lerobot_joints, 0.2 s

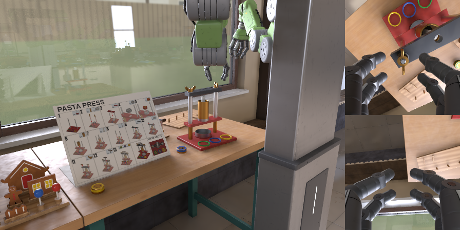R joints 38 22 66 39 123 154 -4, 535 -513 384, 24 -3 -97, 9 100 0, 22, tips 18 -19 146, 18 19 147, -18 19 147, -18 -19 147. L joints -50 35 50 26 58 -145 -18, 441 -239 304, -1 0 -100, 59 81 -1, 51, tips 19 33 151, 18 -34 151, -18 -33 151, -18 34 151. Torso joints 833. Base. Camera -466 766 509, 75 -60 -28, -63 -78 -2
{"right_j1.pos": 38.0, "right_j2.pos": 22.2, "right_j3.pos": 66.2, "right_j4.pos": 39.0, "right_j5.pos": 122.8, "right_j6.pos": 154.0, "right_j7.pos": -3.8, "right_grip.pos": 17, "right_thumb_x.pos": 18.5, "right_thumb_y.pos": -19.1, "right_thumb_z.pos": 146.1, "right_index_x.pos": 18.4, "right_index_y.pos": 19.0, "right_index_z.pos": 146.7, "right_middle_x.pos": -18.4, "right_middle_y.pos": 19.4, "right_middle_z.pos": 146.7, "right_ring_x.pos": -18.4, "right_ring_y.pos": -18.8, "right_ring_z.pos": 146.5, "left_j1.pos": -50.3, "left_j2.pos": 34.7, "left_j3.pos": 50.1, "left_j4.pos": 26.3, "left_j5.pos": 58.4, "left_j6.pos": -145.2, "left_j7.pos": -18.0, "left_grip.pos": 40, "left_thumb_x.pos": 18.6, "left_thumb_y.pos": 32.6, "left_thumb_z.pos": 150.9, "left_index_x.pos": 18.4, "left_index_y.pos": -34.0, "left_index_z.pos": 151.4, "left_middle_x.pos": -18.4, "left_middle_y.pos": -33.0, "left_middle_z.pos": 151.2, "left_ring_x.pos": -18.4, "left_ring_y.pos": 33.8, "left_ring_z.pos": 151.3, "t1.pos": 832.5, "forward.pos": 0.0, "left.pos": 0.0, "turn_left.pos": 0.0}

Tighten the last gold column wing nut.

{"right_j1.pos": 38.0, "right_j2.pos": 22.2, "right_j3.pos": 66.1, "right_j4.pos": 39.0, "right_j5.pos": 122.8, "right_j6.pos": 154.0, "right_j7.pos": -3.8, "right_grip.pos": 18, "right_thumb_x.pos": 18.5, "right_thumb_y.pos": -19.1, "right_thumb_z.pos": 146.2, "right_index_x.pos": 18.4, "right_index_y.pos": 18.5, "right_index_z.pos": 146.7, "right_middle_x.pos": -18.4, "right_middle_y.pos": 19.2, "right_middle_z.pos": 146.6, "right_ring_x.pos": -18.4, "right_ring_y.pos": -19.9, "right_ring_z.pos": 146.3, "left_j1.pos": -50.3, "left_j2.pos": 34.7, "left_j3.pos": 50.1, "left_j4.pos": 26.3, "left_j5.pos": 58.4, "left_j6.pos": -145.2, "left_j7.pos": -18.0, "left_grip.pos": 32, "left_thumb_x.pos": 18.6, "left_thumb_y.pos": 24.6, "left_thumb_z.pos": 146.9, "left_index_x.pos": 18.4, "left_index_y.pos": -29.0, "left_index_z.pos": 149.4, "left_middle_x.pos": -18.4, "left_middle_y.pos": -28.0, "left_middle_z.pos": 149.2, "left_ring_x.pos": -18.4, "left_ring_y.pos": 28.9, "left_ring_z.pos": 149.3, "t1.pos": 832.5, "forward.pos": 0.1, "left.pos": -0.1, "turn_left.pos": 0.0}
